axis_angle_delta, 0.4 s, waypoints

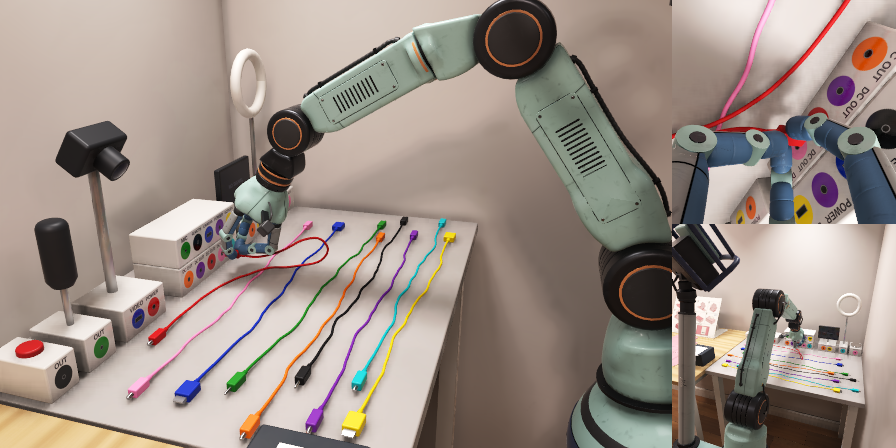R 621 -7 47, 48 0 -88, 88 0 48, 4, tips 0 -5 133, 12 4 145, -12 4 145. Base. Camera 149 843 446, 30 -89 -35, -95 -32 -2

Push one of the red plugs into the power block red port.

position: 0.4 0.2 -0.1; rotation: 0.42 -0.58 0.70 0.4; gripper: 0.0; thumb: 0.0 0.3 -0.1; index: -1.8 -0.7 -1.1; middle: 1.7 -0.7 -1.0
base: 0.0 0.0 0.0
